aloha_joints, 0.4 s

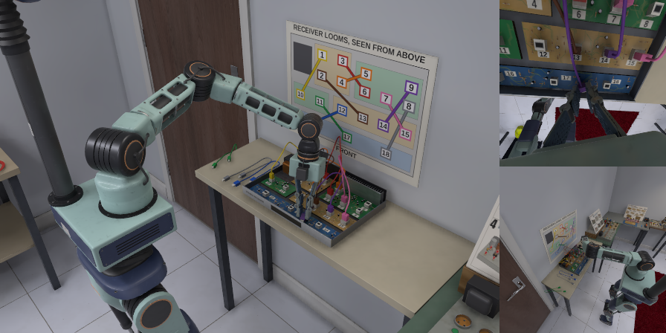R joints -25 82 -67 89 -109 -70 -78, 514 -159 50, -16 -6 -99, 36 -93 0, 15. Torso joints 444. Base. Camera -343 -969 991, 53 65 -55, 75 -66 -6
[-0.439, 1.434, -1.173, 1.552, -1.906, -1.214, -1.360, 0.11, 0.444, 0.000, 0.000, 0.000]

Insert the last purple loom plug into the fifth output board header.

[-0.457, 1.324, -1.253, 1.596, -1.950, -1.271, -1.374, 0.00, 0.444, 0.000, 0.000, 0.000]
